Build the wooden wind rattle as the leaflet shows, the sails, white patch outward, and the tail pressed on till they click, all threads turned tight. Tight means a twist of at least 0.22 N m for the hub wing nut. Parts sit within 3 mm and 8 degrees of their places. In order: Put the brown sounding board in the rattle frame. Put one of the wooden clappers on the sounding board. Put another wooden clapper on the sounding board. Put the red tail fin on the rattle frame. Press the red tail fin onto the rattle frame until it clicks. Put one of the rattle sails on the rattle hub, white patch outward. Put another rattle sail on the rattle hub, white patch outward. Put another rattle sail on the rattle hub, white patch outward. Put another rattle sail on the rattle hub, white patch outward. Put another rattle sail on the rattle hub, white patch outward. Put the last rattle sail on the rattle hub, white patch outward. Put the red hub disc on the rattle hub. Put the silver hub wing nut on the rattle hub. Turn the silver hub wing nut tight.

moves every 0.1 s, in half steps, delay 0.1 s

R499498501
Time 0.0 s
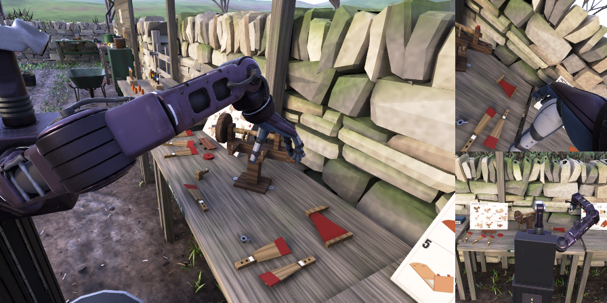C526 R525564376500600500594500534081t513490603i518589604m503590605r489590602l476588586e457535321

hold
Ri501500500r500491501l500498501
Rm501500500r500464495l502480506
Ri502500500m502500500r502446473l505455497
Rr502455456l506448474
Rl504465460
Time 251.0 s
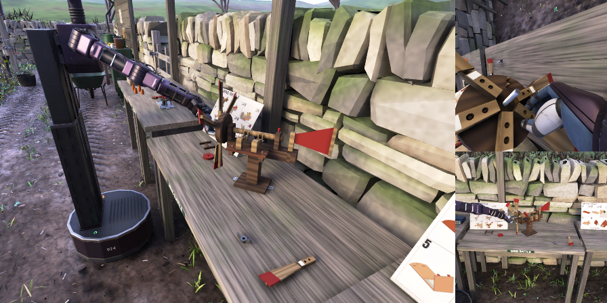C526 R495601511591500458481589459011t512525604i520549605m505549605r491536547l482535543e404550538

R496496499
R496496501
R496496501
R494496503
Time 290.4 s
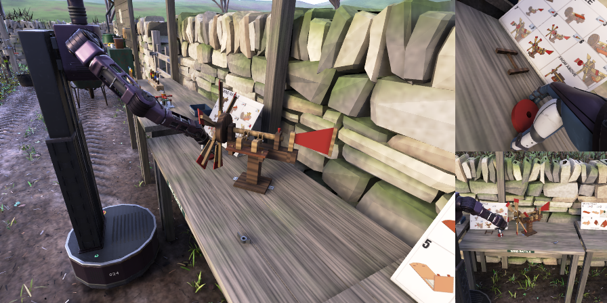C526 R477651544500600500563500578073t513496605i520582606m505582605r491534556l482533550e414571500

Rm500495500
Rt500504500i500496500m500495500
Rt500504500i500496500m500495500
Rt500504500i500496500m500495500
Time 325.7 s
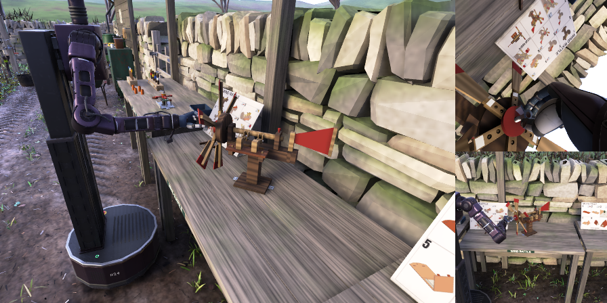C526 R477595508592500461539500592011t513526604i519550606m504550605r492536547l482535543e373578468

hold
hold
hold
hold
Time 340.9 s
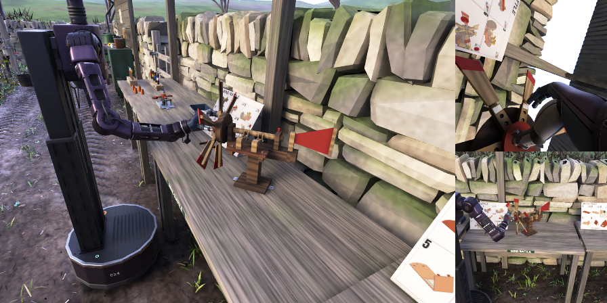C526 R486592513593499463526432569054t514501604i520568605m505568605r492534555l482532550e384584482

hold
Rt508538492
Rt507538492
R504490516
R501496507
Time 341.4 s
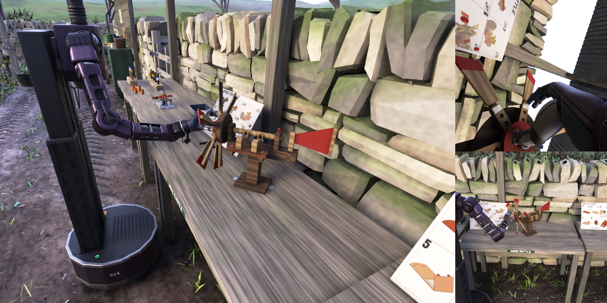C526 R486592513593499463527432569054t514502604i520568605m505568605r492534555l482532550e384585482

R497502500t506537492
R494506494
R484508498t505532493e487502496
R469506508t505527494
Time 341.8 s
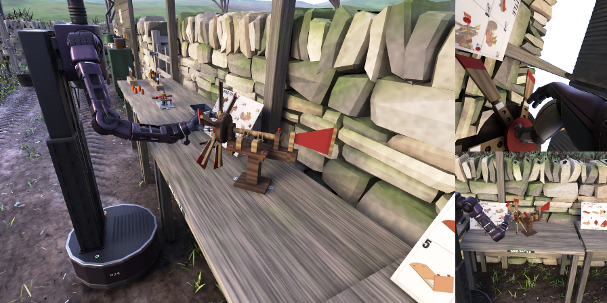C526 R486594511593499464526432569042t515513604i520568605m505568605r492534555l482532550e383584480

R446502525t504522494
R424496537t503517495
R419498537t498493502
R423498533t495479505
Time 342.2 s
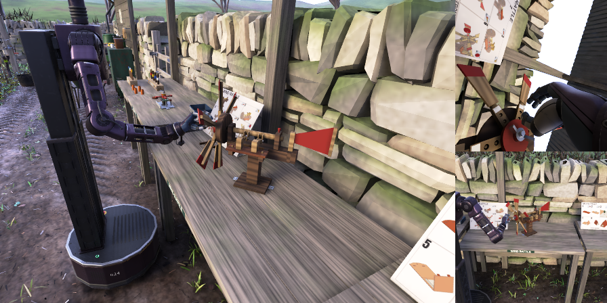C526 R475595516594498465525432569020t518535599i520568605m505568605r492534555l482532550e374586479

R439500526t495477505
R457498519
R476500512
R487498510t499497500
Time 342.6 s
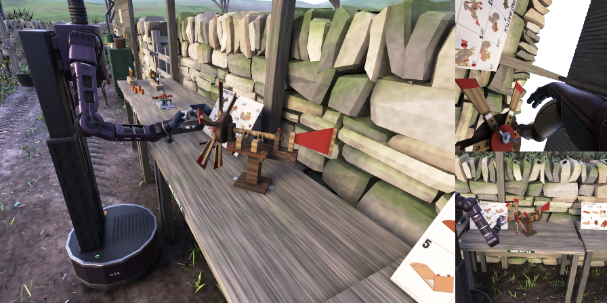C526 R464595519593499464525432569042t514514604i520568605m505568605r492534555l482532550e368587479

R493500507
hold
R499500501
hold
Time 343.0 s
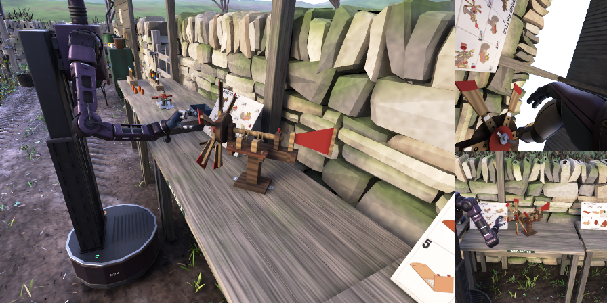C526 R462595520593498464525432569045t513511604i520568605m505568605r492534555l482532550e366587479

hold
hold
hold
hold
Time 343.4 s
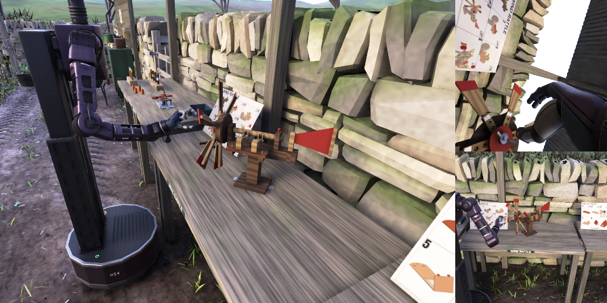C526 R462595520593498464525432569045t513511604i520568605m505568605r492534555l482532550e366587479

hold
hold
hold
hold
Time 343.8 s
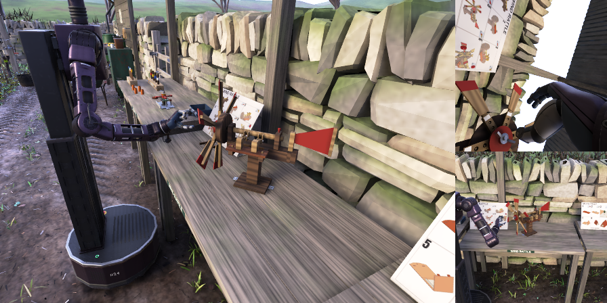C526 R462595520593498464525432569045t513511604i520568605m505568605r492534555l482532550e366587479

done
